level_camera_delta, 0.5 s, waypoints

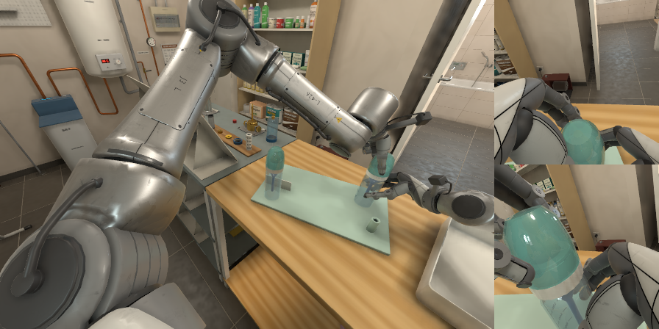R 391 419 456, -69 59 43, 52 -2 86, 48, tips 13 18 134, 25 81 135, 7 83 135, -11 80 131. L 388 323 457, 38 91 -15, -36 0 -93, 50, tips 13 -16 134, 26 -83 135, 7 -83 135, -11 -47 60. Base. Camera 500, 0 58 81, 100 0 0

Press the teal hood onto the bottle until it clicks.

R499504500500498500505t500497500i500502500m500502500r500502500 L499501500500498500505t500503500i500497500m500498500r500500500 B500500500
